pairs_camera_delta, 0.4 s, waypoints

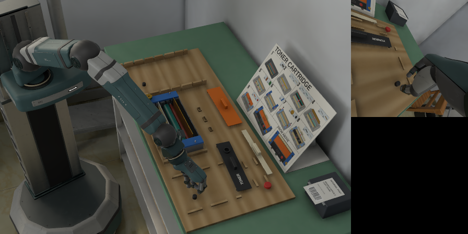R 64 242 1616, -1 70 71, 81 42 -40, 15, tips 15 26 124, 15 68 126, 6 44 75. Base. Camera 1386, 0 -71 -71

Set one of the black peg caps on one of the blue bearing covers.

position x=+3 y=+19 z=+20 rotation rx=-0.2 ry=+0.6 rz=-0.5 grip=+1 thumb thumb_x=+0 thumb_y=+0 thumb_z=+0 index index_x=+0 index_y=+0 index_z=+0 middle middle_x=+0 middle_y=+0 middle_z=-1 | base forward=+0 left=+0 turn_left=+0.0
